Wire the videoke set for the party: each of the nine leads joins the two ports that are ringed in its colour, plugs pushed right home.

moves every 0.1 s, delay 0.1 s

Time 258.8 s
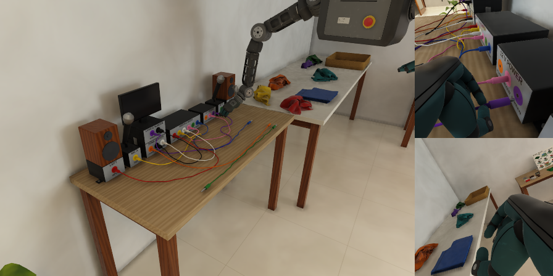C527 R752588619448544573576484563008t518530606i518564608m507543575r490540566e737562481 L519672661453585522552506585000t517464606i519447608m507455566r490459559e575548672

L490501499
L489501501499501499500
L492500503
L496500504
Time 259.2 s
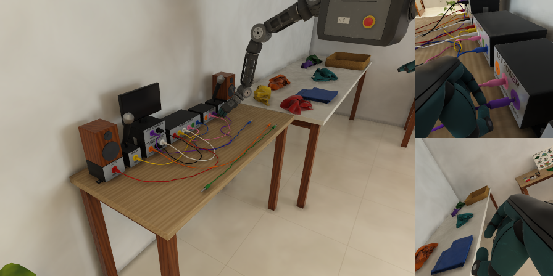C527 R752588619448544573576484563008t518530606i518564608m507543575r490540566e737562481 L516673661454586522553507585000t517464606i519447608m507455566r490459559e575549670

L497499503t501496498i501504498
hold
L498499502t501495498i501505498m500500499r500499499
Lt501493497i501506497m500500498r500499498
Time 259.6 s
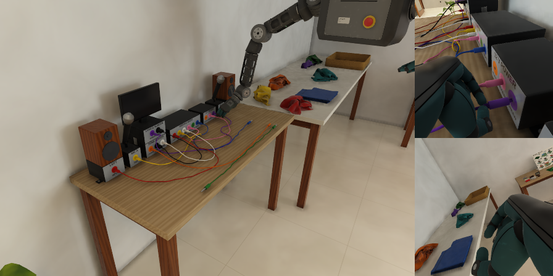C527 R752588619448544573576484563008t518530606i518564608m507543575r490540566e737562481 L515673661455586521553507585000t517464606i519447608m507455566r490458559e575549670

L496498504t501492496i501508496
L493497507t502491496m500500498r500499498
L489495512i502508495
L485493516
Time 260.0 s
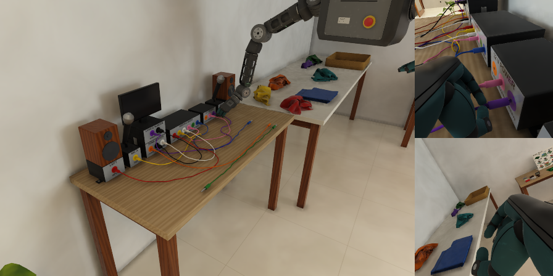C527 R752588619448544573576484563008t518530606i518564608m507543575r490540566e737562481 L514673662455587521553507585000t516463606i519447608m507455564r490457556e575549670

L482491519m500500499
L478488523
L478487524
L479487523
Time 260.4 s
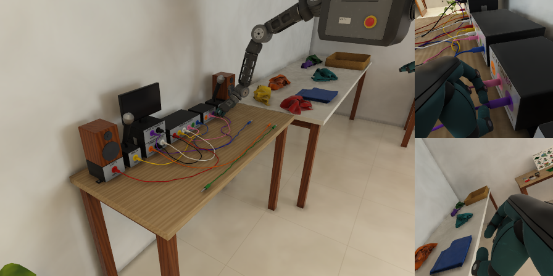C527 R753588618448545573576484563008t518530606i518564608m507543575r490540566e737562481 L514673662456588520552507585000t517464606i522447608m507455563r490457556e575548670

L487492514
L494496506
L496497504
hold
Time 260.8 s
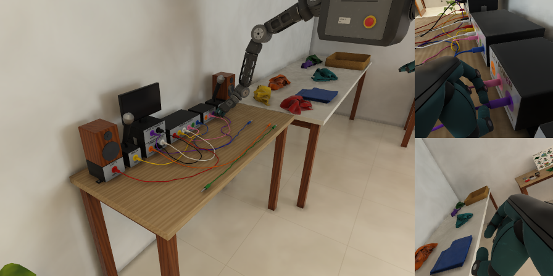C527 R752588619448544573576484563008t518530606i518564608m507543575r490540566e737562481 L514673662455587521553507585000t518464607i523447608m507455563r490457556e575549670

hold
L496498504
L497498504t500494497i497505496m500500502r500501502
L498498503t500501499i496497499m500501507r500501505
L499496502t500506501i496491499m499502508r500503509
L503488499t501507502i498489500m499501508
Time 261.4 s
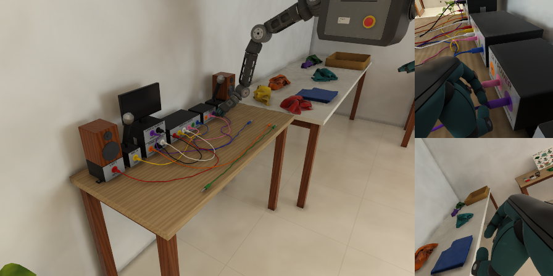C527 R752588619448544573576484563008t518530606i518564608m507543575r490540566e737562481 L514673662454586522553507585000t517464606i519445607m507456567r490458559e575549670

L508479495t500506501m500500506r500501505
L515474490t500502499i499497500m500500502r500500502
L521474486499502500500m500499502
L521484486499512499500
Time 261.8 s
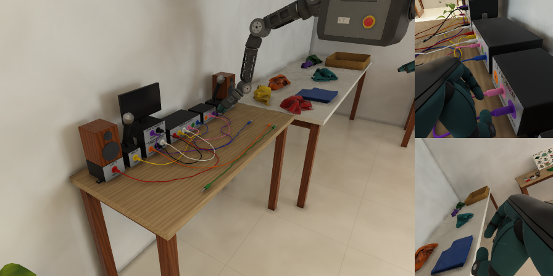C527 R751588619448544573576484563008t518530606i518564608m507543575r490540566e737562481 L518664659454586522553507584009t517470607i518436608m506457574r490460566e574538678

L518495488499523499500
L519502487500529499500
L522504488500530498500
L523505488500530498500
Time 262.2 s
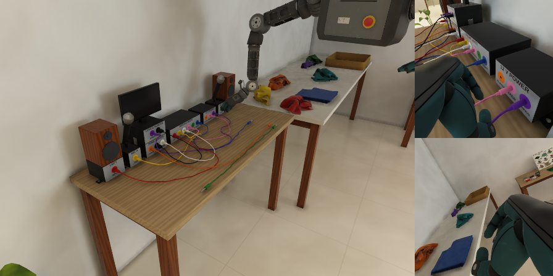C527 R752588619448544573576484563008t518530606i518564608m507543575r490540566e737562481 L527661654465587534578507562009t517470606i518436608m506456574r490460566e573539676

L523505488500530498500
L523505488500530498500
L523504489500530499500
L522504489500530499500
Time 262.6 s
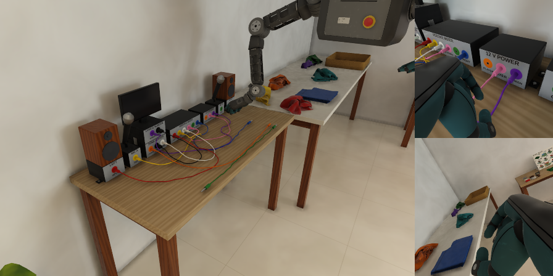C527 R752588619448544573576484563008t518530606i518564608m507543575r490540566e737562481 L538663650486588545597504523009t517470606i518436608m506456575r490460566e572545669

L522504488500530498500
L522504488500530498500
L522504489500530498500
L520505491500530499500
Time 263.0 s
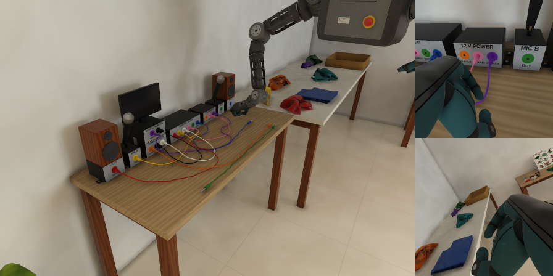C527 R752588619448544573576484563008t518530606i518564608m507543575r490540566e737562481 L549665645508588546598502479009t517470606i518436608m506456575r490460566e572551661

L517506492500528499500
L515512493500520499500
L512519494500512499500
L507523497500506499500
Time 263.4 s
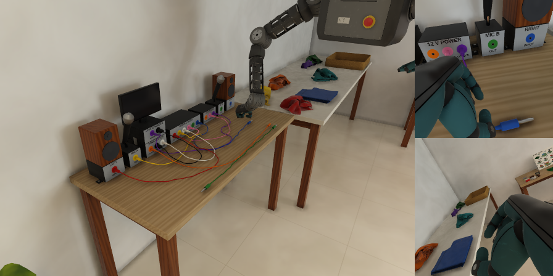C527 R751588619448544573576484563008t518530606i518564608m507543575r490540566e737562481 L556669642525588540584501446009t517470606i518436608m506456575r490460566e574557655

L502522499
L499513500
L500505501
hold
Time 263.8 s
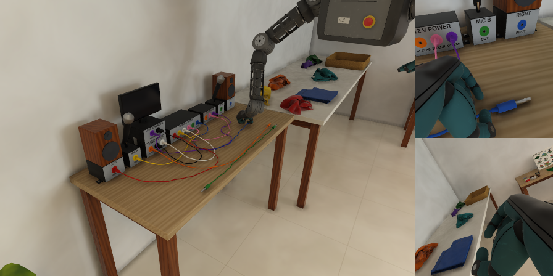C527 R752588619448544573576484563008t518530606i518564608m507543575r490540566e737562481 L558676641527588539582500443009t517470606i518436608m506456575r490460566e576561651

hold
L503506504t500495500i500505500
L506513508499500501500
L507515508i501505500
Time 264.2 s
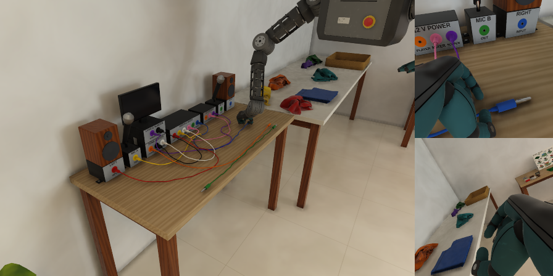C527 R751588619448544573576484563008t518530606i518564608m507543575r490540566e737562481 L558678643527588539582500443006t517468606i518438608m506456575r490460566e577562651

L503512504i501505500
L500506501i501505500
L500503500i500505500
Lt499498501i500504501
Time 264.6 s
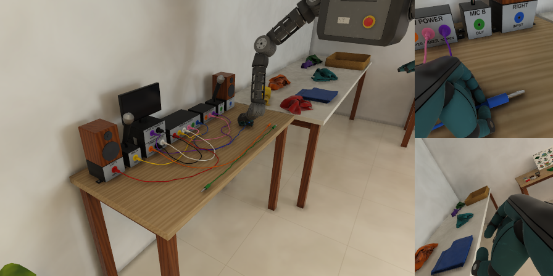C527 R751588619448544573576484563008t518530606i518564608m507543575r490540566e737562481 L559682644526588539582500443000t519465606i519444607m506456575r490460566e578564650

Lt499497501i500504501
Lt499501500i500500501
Lt499498499i500502499m500500499r500500499
Lt500495497i501505497m500500497r500500497
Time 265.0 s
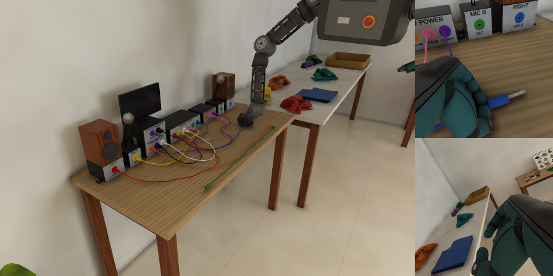C527 R751588619448544573576484563008t518530606i518564608m507543575r490540566e737562481 L559682644526588539582500443000t519465606i519446608m506456575r490460566e578564650

hold
Lm500500497r500500497
Lt499496499m500500497r500500497
L502501499
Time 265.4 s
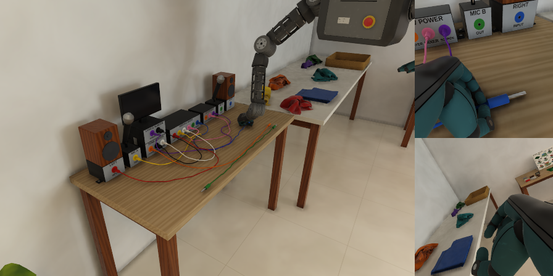C527 R751588619448544573576484563008t518530606i518564608m507543575r490540566e737562481 L559682644526589539582500443000t519464605i519447607m506456571r490460562e578564650

L502498499m500500497r500500497
L502494499
L500489500i500503499m500500497r500499497
L499485500t500498499i500502499m500500497
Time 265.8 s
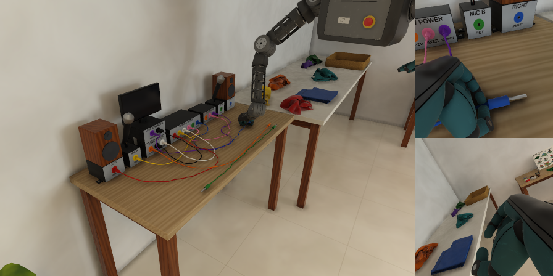C527 R752588619448544573576484563008t518530606i518564608m507543575r490540566e737562481 L560680644526589538582500443000t518464606i519447607m506456568r490460559e577562652

L499483501m500500498r500499500
L500485500m500500501
L500490500r500500502
hold
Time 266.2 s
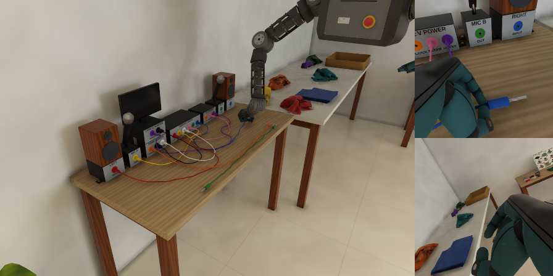C527 R752588619448544573576484563008t518530606i518564608m507543575r490540566e737562481 L560674644526589538582500443000t517464606i519447608m506456566r490458559e575558655

hold
hold
hold
L505499512500497500500
L511498524500493500500
